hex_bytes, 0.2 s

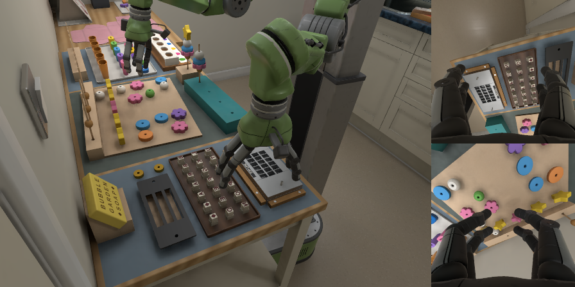R -237 421 887, -18 98 -5, -10 -7 -99, 39, tips 19 -28 147, 18 28 147, -18 27 147, -18 -28 147. L 95 429 431, 0 100 0, -99 0 -16, 126, tips 18 74 147, 18 -74 147, -18 -74 147, -18 74 147. Base. Camera 576, 1 64 77, 100 -2 0

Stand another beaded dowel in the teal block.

6CC8E68D87E17CC653B11800800800800800800800800800800800800800800800800800800000800800800800800800800800800800800800800800800
